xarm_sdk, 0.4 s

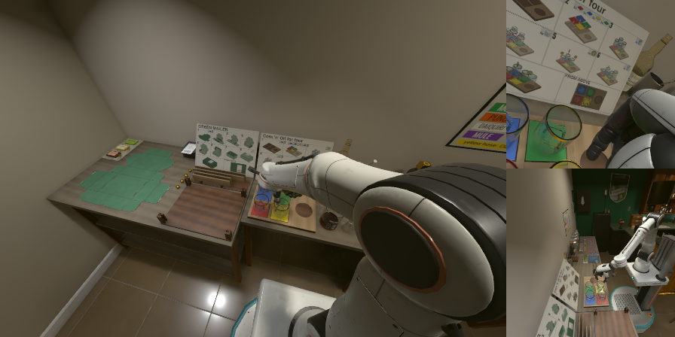R 528 154 165, 0 0 -100, 86 -51 0, 28, tips 21 32 176, 21 101 178, 9 61 105, -14 57 94, -30 55 84. Base. Camera 21 177 816, 70 17 -69, 24 -97 0
arm.set_servo_cartesian([527.7, 153.6, 165.4, 179.9, 0.2, 59.5])
arm.set_gripper_position(177)
arm.move_thumb(20.9, 31.7, 176.5)
arm.move_index(21.3, 101.4, 177.7)
arm.move_middle(8.9, 61.3, 105.2)
arm.move_ring(-13.9, 57.1, 93.6)
arm.move_little(-30.5, 55.1, 84.1)
base.move(0.0, 0.0, 0.0)

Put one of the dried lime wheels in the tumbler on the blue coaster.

arm.set_servo_cartesian([541.1, 118.7, 160.6, 180.5, 1.1, 53.0])
arm.set_gripper_position(86)
arm.move_thumb(21.0, 44.1, 176.5)
arm.move_index(21.3, 90.3, 177.7)
arm.move_middle(8.8, 61.6, 106.0)
arm.move_ring(-13.9, 57.0, 93.6)
arm.move_little(-29.6, 55.1, 83.7)
base.move(0.0, -0.1, 0.0)
